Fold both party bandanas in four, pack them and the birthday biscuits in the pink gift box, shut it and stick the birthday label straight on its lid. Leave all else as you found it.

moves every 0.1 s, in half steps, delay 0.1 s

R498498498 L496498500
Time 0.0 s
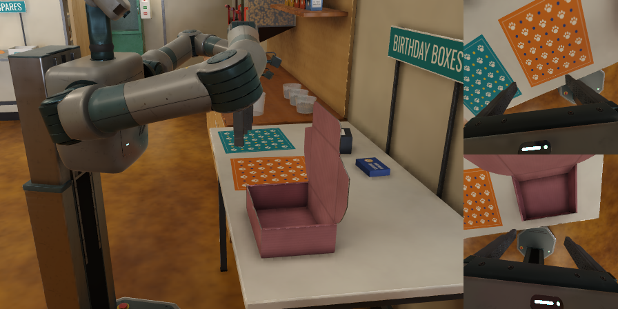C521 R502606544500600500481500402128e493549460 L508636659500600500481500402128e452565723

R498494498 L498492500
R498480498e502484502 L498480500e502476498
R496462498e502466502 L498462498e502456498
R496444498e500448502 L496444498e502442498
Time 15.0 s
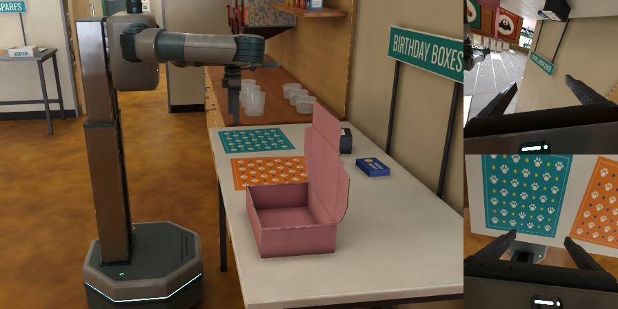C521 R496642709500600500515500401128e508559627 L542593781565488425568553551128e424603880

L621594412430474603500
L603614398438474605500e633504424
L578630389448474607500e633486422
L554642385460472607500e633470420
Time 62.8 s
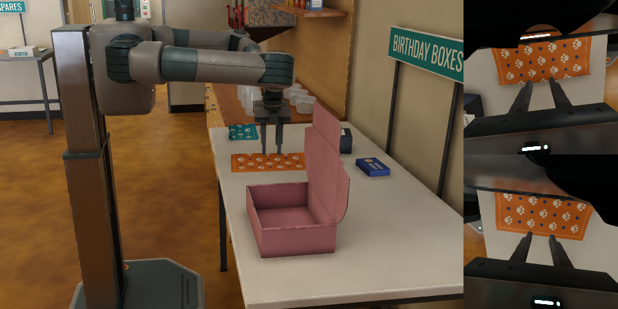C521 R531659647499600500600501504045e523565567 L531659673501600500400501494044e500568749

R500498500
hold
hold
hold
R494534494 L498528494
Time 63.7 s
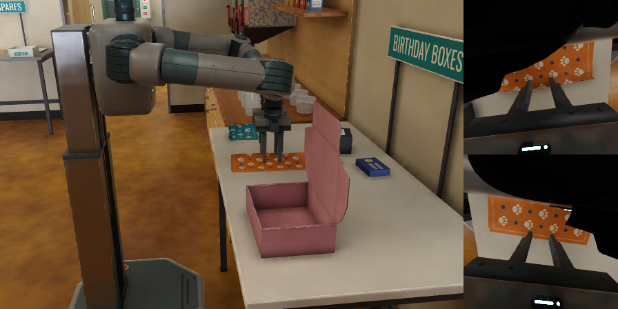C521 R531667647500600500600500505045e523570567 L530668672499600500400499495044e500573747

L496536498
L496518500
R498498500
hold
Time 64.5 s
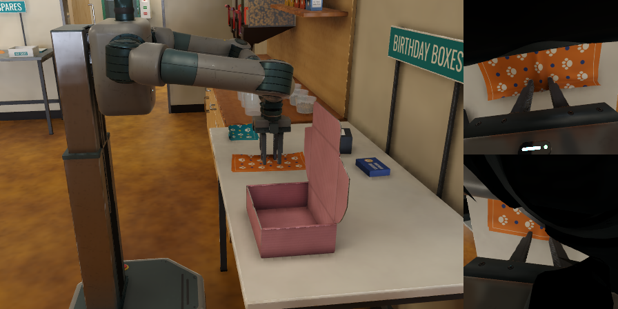C521 R531668646500600500600500505045e523571567 L530673671500600500400500496037e500578746

L498506500500500500494
hold
L498506500500500500490
hold
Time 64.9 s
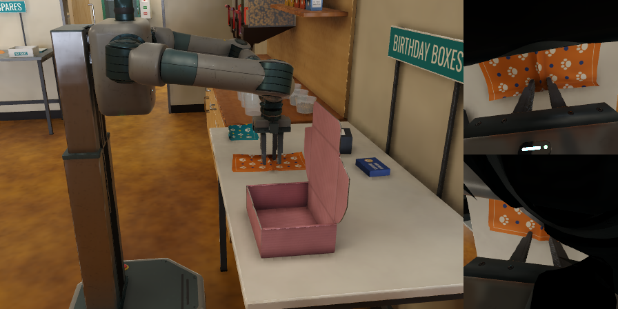C521 R531668646500600500600500505045e523571567 L530673671500600500400500496022e500578746

L496506500500500500490
hold
L496506502500500500497
hold
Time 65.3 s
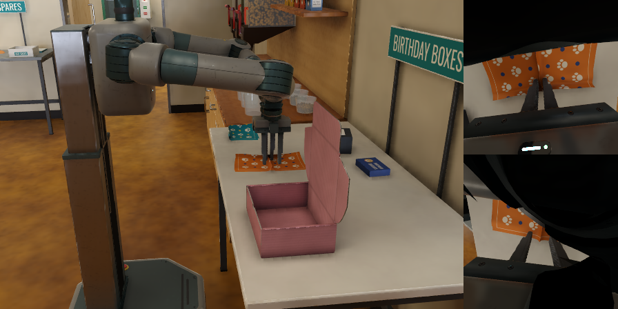C521 R531668646500600500600500505045e523571567 L530673671500600500400500496009e500578746

L498506500500500500495
hold
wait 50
R498500500
R498512500
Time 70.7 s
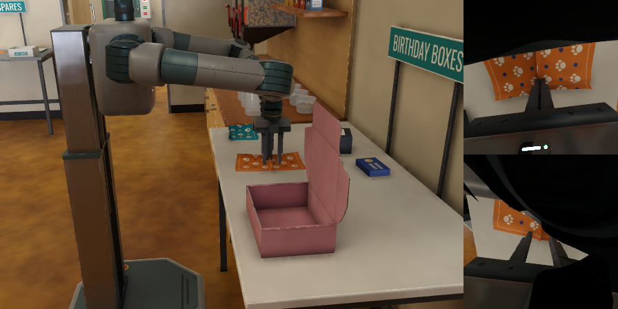C521 R531668646500600500600500505045e523571567 L530673671500600500400500496002e500578746

R498522500500502500484
R500520498
R500510498
hold
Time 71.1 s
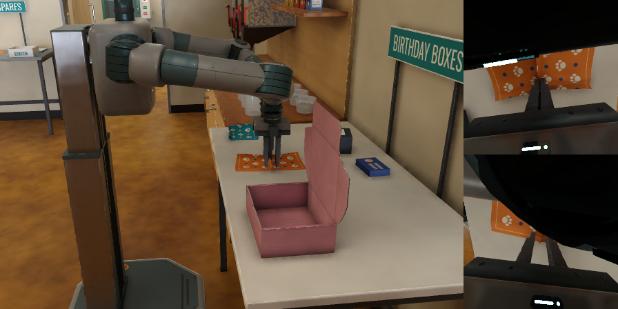C521 R531671646500600500600500504029e523573567 L530673671500600500400500496002e500578746

hold
R500498500500500500486
hold
hold
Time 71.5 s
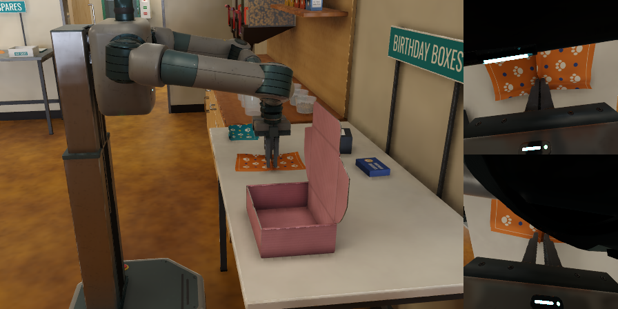C521 R531671646500600500600500504015e523573567 L530673671500600500400500496002e500578746

hold
R498500500500500500485
hold
hold
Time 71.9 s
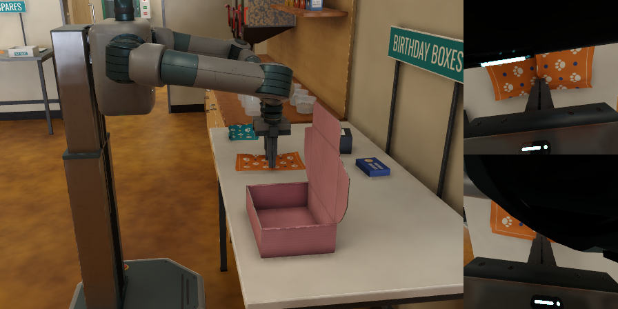C521 R531671646500600500600500504002e523573568 L530673671500600500400500496002e500578746

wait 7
R500498498
hold
hold
hold
hold
hold
R500500498500500500510
hold
hold
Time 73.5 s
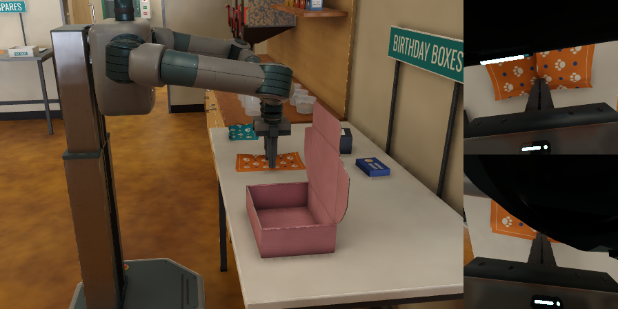C521 R531671646500600500600500504004e523573567 L530673671500600500400500496002e500578746

R498498500
R498498500500500500512
hold
R498500502
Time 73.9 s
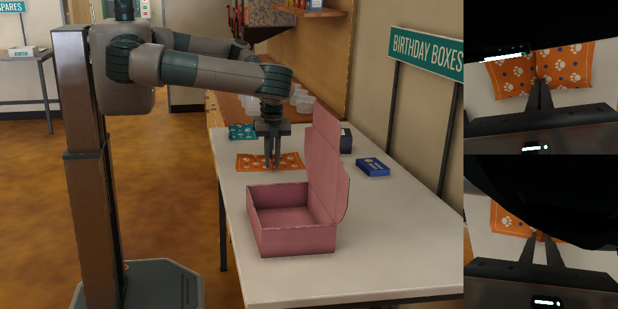C521 R531671646500600500600500504024e523573567 L530673671500600500400500496002e500578746

R498500510508500500500
R498502518514500500500e498506486
R498506516514500500500
R498510510510500500500
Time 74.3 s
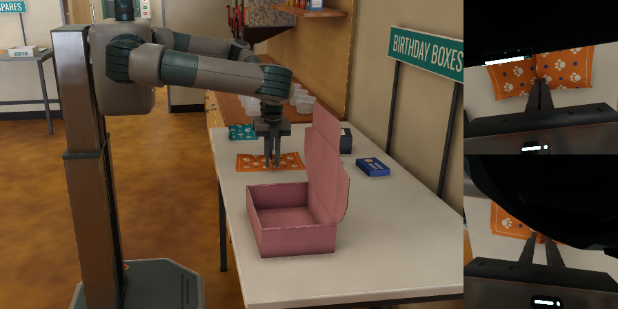C521 R531671648500600503600500504024e522574566 L530673671500600500400500496002e500578746

hold
R498504500
hold
R498500498500500500492
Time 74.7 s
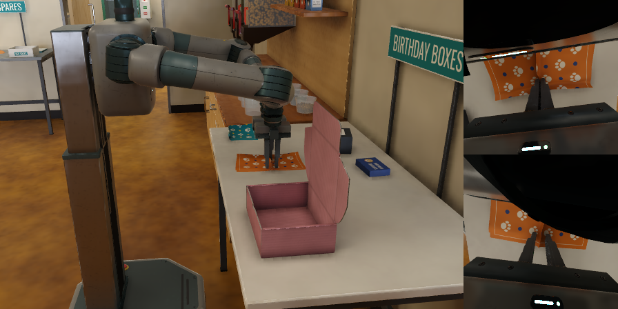C521 R531672649500600508600500504024e522575565 L530673671500600500400500496002e500578746

hold
hold
hold
R498498500500500500493
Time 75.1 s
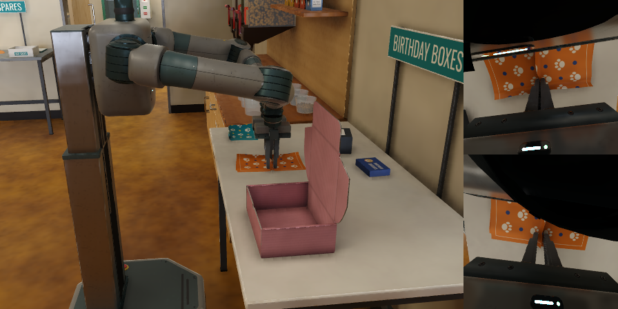C521 R531673649500600508600500504016e522575565 L530673671500600500400500496002e500578746

hold
hold
hold
R500500500500500500495
hold
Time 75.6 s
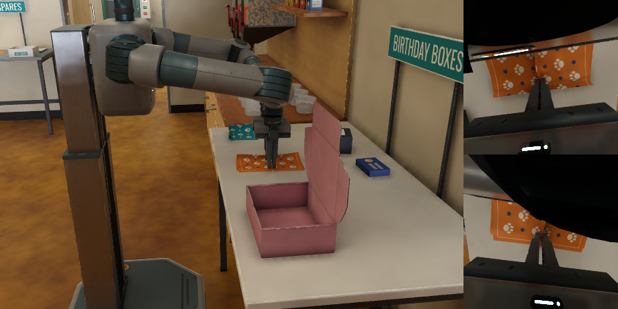C521 R531673649500600508600500504007e522575565 L530673671500600500400500496002e500578746

hold
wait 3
R510476500 L508482502
R522454500 L520458502e506470498
R532436500 L532434502
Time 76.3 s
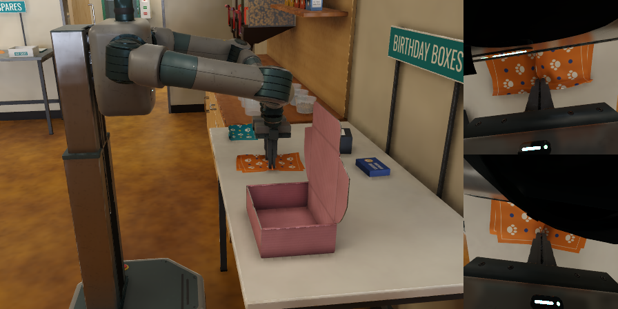C521 R531672649500600508600500504002e522575565 L530673671500600500400500496002e500578746

R532432500 L532424500
R530432502 L530424502
R528436502 L528430502
R520456502 L520452502
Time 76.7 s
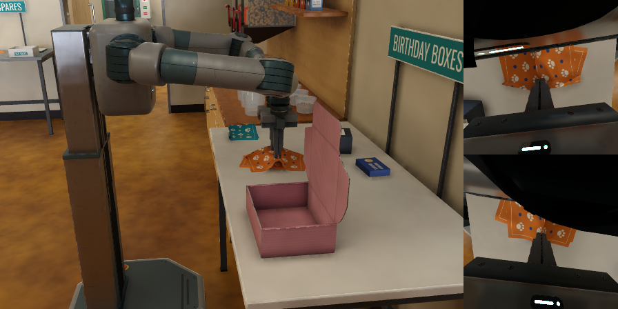C521 R537661649500600508600500504002e523568564 L536662671500600500400500496002e501570746

R510478500 L510476500
hold
hold
hold
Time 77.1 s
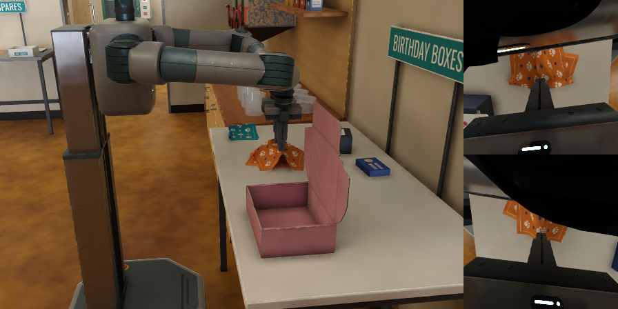C521 R540656649500600508600500504002e523565564 L539656672500600500400500496002e502567746

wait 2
R492518498 L492518498
R484538498 L484538498
R478554498 L478554498
R478554498e498532508 L476554498e498528498
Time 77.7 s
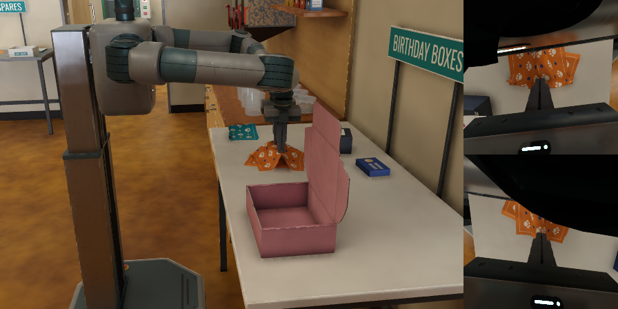C521 R539658649500600508600500504002e523567564 L538658672500600500400500496002e502569746

R472548498 L472548498
R468540498 L468540498
R462536499 L464536497
R462532499 L464532499
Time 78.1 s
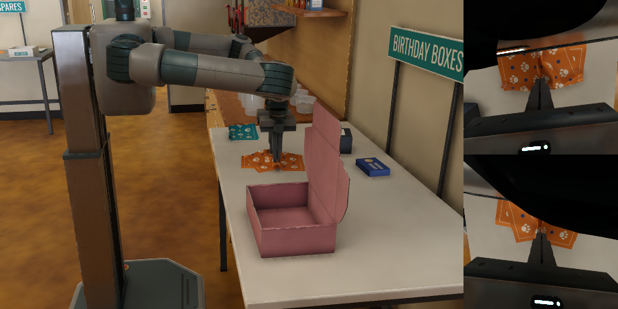C521 R535667649500600508600500504002e522571565 L534667671500600500400500496002e501573746

R474522498 L472520498
R486510498
hold
L498500498
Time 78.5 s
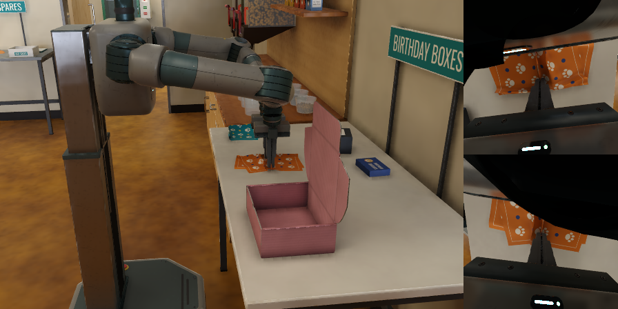C521 R530672649500600508600500504002e522575565 L529672671500600500400500496002e500576746

hold
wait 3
R498498498500500500514 L498498500500500500514
hold
hold
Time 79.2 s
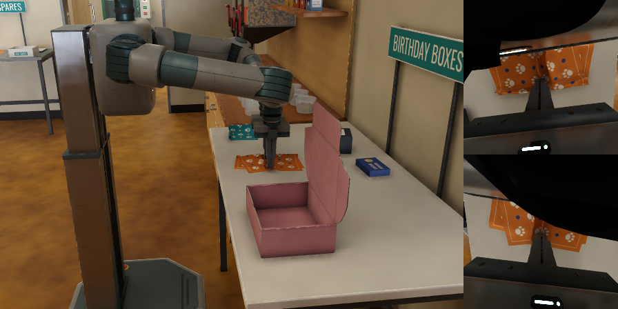C521 R530672649500600508600500504013e522575565 L529672671500600500400500496004e500576746

R498498500
R498480500500500500507 L500478500500498500507
R496446500 L502444500
R476426496500508500505 L522424508500492500504
